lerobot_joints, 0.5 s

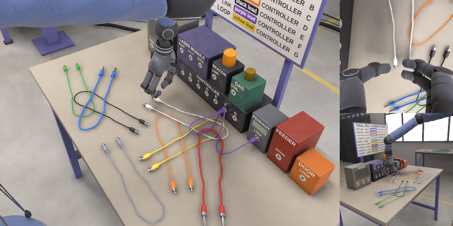R joints 89 40 -118 91 -59 4 -42, 772 -272 64, -5 9 -99, -100 -6 5, 24, tips 0 -24 159, 15 23 160, -15 23 160. Torso joints 855. Base. Camera 94 -925 874, 53 47 -70, 66 -75 0
{"j1.pos": 88.7, "j2.pos": 39.6, "j3.pos": -118.2, "j4.pos": 91.1, "j5.pos": -58.8, "j6.pos": 3.7, "j7.pos": -41.6, "grip.pos": 16, "thumb_x.pos": 0.0, "thumb_y.pos": -24.1, "thumb_z.pos": 158.6, "index_x.pos": 15.2, "index_y.pos": 22.5, "index_z.pos": 160.1, "middle_x.pos": -15.2, "middle_y.pos": 22.9, "middle_z.pos": 159.9, "t1.pos": 855.1, "forward.pos": 0.0, "left.pos": 0.0, "turn_left.pos": 0.0}

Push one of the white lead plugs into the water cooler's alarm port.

{"j1.pos": 86.7, "j2.pos": 37.9, "j3.pos": -118.8, "j4.pos": 89.0, "j5.pos": -57.4, "j6.pos": 3.3, "j7.pos": -45.4, "grip.pos": 16, "thumb_x.pos": 0.0, "thumb_y.pos": -24.7, "thumb_z.pos": 158.6, "index_x.pos": 15.2, "index_y.pos": 22.5, "index_z.pos": 160.2, "middle_x.pos": -15.2, "middle_y.pos": 23.2, "middle_z.pos": 159.8, "t1.pos": 855.3, "forward.pos": 0.1, "left.pos": 0.0, "turn_left.pos": 0.0}
